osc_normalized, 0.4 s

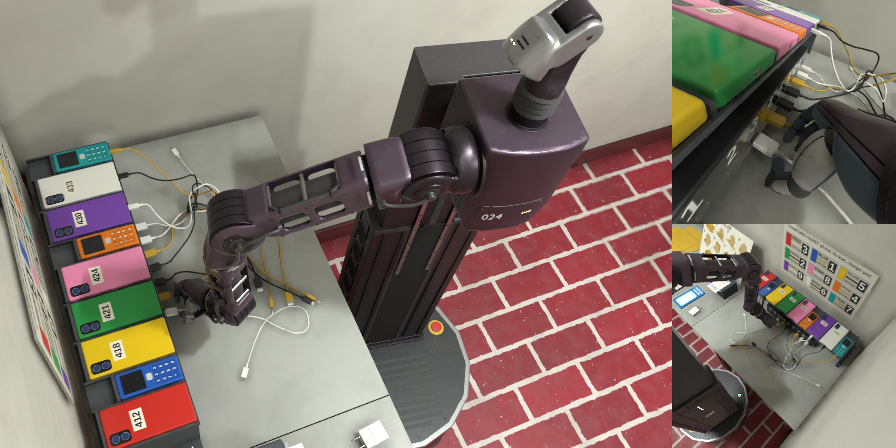R -1 -556 17, 7 -42 -91, -99 -17 0, 11, tips 15 22 91, 15 56 92, 5 37 57, -8 36 50, -18 35 45. Base. Camera 674 -563 1450, -49 22 -84, 23 97 12

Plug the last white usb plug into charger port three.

[-0.003, 0.000, 0.001, 0.000, 0.000, 0.000, 0.91, -0.001, 0.035, 0.000, 0.007, -0.050, -0.001, 0.000, -0.001, 0.033, 0.000, -0.019, 0.037, 0.005, -0.012, 0.032, 0.000, 0.000, 0.000]
